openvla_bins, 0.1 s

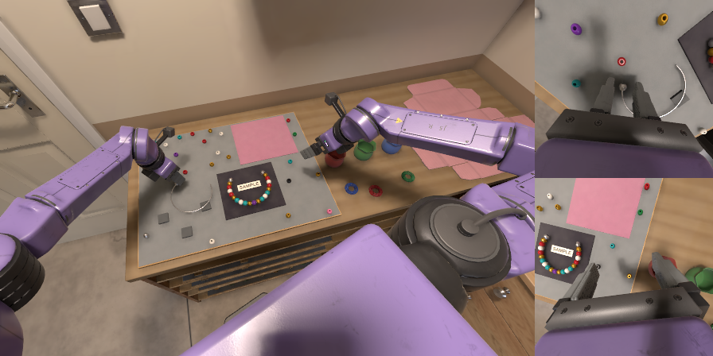R 149 -97 722, -32 13 94, 77 -54 33, 94. L -289 -3 771, 12 37 92, 83 48 -30, 34. Base. Head -32 58. Camera 1504, 0 -53 -85

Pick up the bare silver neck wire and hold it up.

128 128 128 128 128 128 255 128 131 133 128 127 127 93 128 128 128 128 128
